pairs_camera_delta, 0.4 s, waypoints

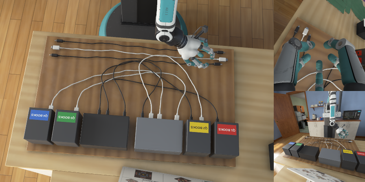R 288 -140 1398, 73 36 59, -41 91 -5, 46, tips 0 -31 147, 29 -10 147, 18 25 147, -19 25 147, -30 -10 147. Base. Camera 1412, 0 -31 -95

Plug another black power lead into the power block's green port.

position x=+0 y=-8 z=+39 rotation rx=-0.1 ry=-5.2 rz=-10.6 grip=+1 thumb thumb_x=+0 thumb_y=+0 thumb_z=+0 index index_x=+0 index_y=+0 index_z=+0 middle middle_x=+0 middle_y=+0 middle_z=+0 ring ring_x=+0 ring_y=+1 ring_z=+0 little little_x=+0 little_y=+0 little_z=+0 | base forward=+0 left=+0 turn_left=+0.0
